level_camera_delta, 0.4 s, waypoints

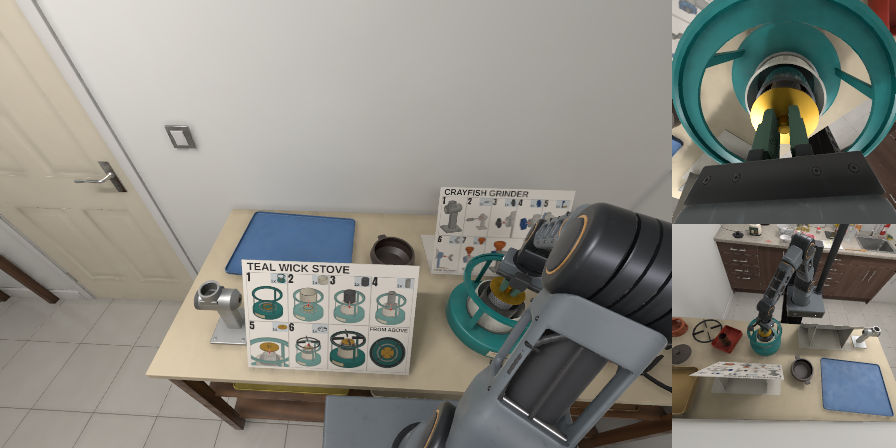R 446 570 380, 7 99 9, 79 0 -62, 15. Base. Head 2 43. Camera 751, 0 68 73, 100 0 0

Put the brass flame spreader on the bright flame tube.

R500503500500500500519 B500500500
